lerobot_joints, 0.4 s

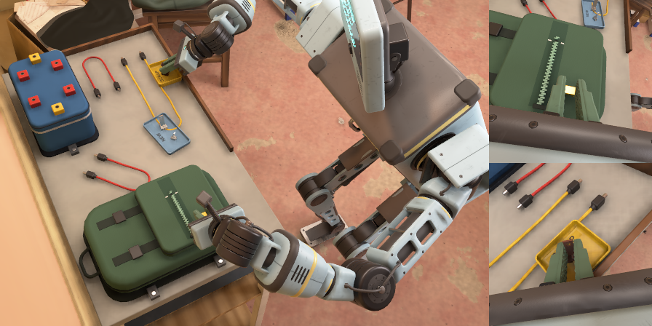R joints 70 92 -38 131 -140 76 84, 494 -498 31, 61 -43 -67, -58 -82 -1, 11. L joints 112 21 -46 72 -82 86 -43, 636 48 135, 0 -76 -66, -100 0 0, 15. Torso joints 250. Base. Camera 881 568 1173, -31 -47 -82, -88 48 6
{"right_j1.pos": 70.3, "right_j2.pos": 91.8, "right_j3.pos": -38.1, "right_j4.pos": 131.4, "right_j5.pos": -139.6, "right_j6.pos": 76.4, "right_j7.pos": 83.8, "right_grip.pos": 10, "left_j1.pos": 112.1, "left_j2.pos": 20.9, "left_j3.pos": -45.9, "left_j4.pos": 71.8, "left_j5.pos": -81.7, "left_j6.pos": 86.2, "left_j7.pos": -42.9, "left_grip.pos": 14, "t1.pos": 250.4, "forward.pos": 0.0, "left.pos": 0.0, "turn_left.pos": 0.0}

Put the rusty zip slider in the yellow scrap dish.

{"right_j1.pos": 70.0, "right_j2.pos": 91.6, "right_j3.pos": -38.3, "right_j4.pos": 131.2, "right_j5.pos": -140.0, "right_j6.pos": 76.2, "right_j7.pos": 83.8, "right_grip.pos": 28, "left_j1.pos": 112.1, "left_j2.pos": 20.8, "left_j3.pos": -45.9, "left_j4.pos": 71.7, "left_j5.pos": -81.8, "left_j6.pos": 86.2, "left_j7.pos": -42.9, "left_grip.pos": 0, "t1.pos": 250.4, "forward.pos": -0.1, "left.pos": -0.2, "turn_left.pos": 0.0}
